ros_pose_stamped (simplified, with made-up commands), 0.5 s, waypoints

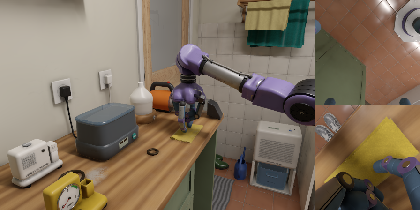R 664 -540 26, 0 -1 -100, 100 0 0, 0, tips 0 20 146, 27 0 179, 0 -23 109, -27 0 179. L 444 405 245, 0 0 -100, 0 -100 0, 195, tips 0 110 179, 110 0 179, 0 -110 179, -110 0 179. Camera 389 250 379, 44 -85 -30, -89 -45 -2
right_pose: {position: {x: 0.6635, y: -0.5405, z: 0.0256}, orientation: {x: 0.708, y: 0.706, z: -0.001, w: 0.003}}
right_gripper: {position: 0.0000}
right_thumb: {thumb_x: 0.0000, thumb_y: 0.0204, thumb_z: 0.1459}
right_index: {index_x: 0.0271, index_y: 0.0000, index_z: 0.1789}
right_middle: {middle_x: 0.0000, middle_y: -0.0234, middle_z: 0.1091}
right_ring: {ring_x: -0.0269, ring_y: -0.0003, ring_z: 0.1786}
left_pose: {position: {x: 0.4441, y: 0.4054, z: 0.2453}, orientation: {x: 1.000, y: 0.000, z: 0.000, w: 0.001}}
left_gripper: {position: 0.1954}
left_thumb: {thumb_x: 0.0000, thumb_y: 0.1098, thumb_z: 0.1788}
left_index: {index_x: 0.1099, index_y: 0.0000, index_z: 0.1788}
left_middle: {middle_x: 0.0000, middle_y: -0.1099, middle_z: 0.1788}
left_ring: {ring_x: -0.1099, ring_y: 0.0000, ring_z: 0.1788}

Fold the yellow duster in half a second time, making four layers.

right_pose: {position: {x: 0.6613, y: -0.5411, z: 0.0181}, orientation: {x: 0.706, y: 0.709, z: -0.001, w: 0.001}}
right_thumb: {thumb_x: 0.0000, thumb_y: 0.0305, thumb_z: 0.1327}
right_index: {index_x: 0.0273, index_y: 0.0002, index_z: 0.1785}
right_middle: {middle_x: 0.0000, middle_y: -0.0255, middle_z: 0.1133}
right_ring: {ring_x: -0.0273, ring_y: -0.0002, ring_z: 0.1788}
left_pose: {position: {x: 0.4441, y: 0.4053, z: 0.2453}, orientation: {x: 1.000, y: 0.000, z: 0.000, w: 0.000}}
